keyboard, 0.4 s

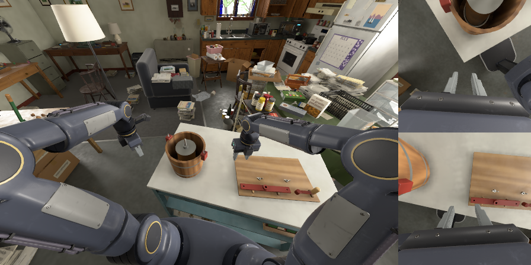R 204 549 372, 0 100 0, 100 0 9, 49. L -276 490 366, 0 100 0, 65 0 -76, 32. Base. Camera 792, 0 71 70, 100 0 0

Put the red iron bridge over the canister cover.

R> d67 f57 s26 e4
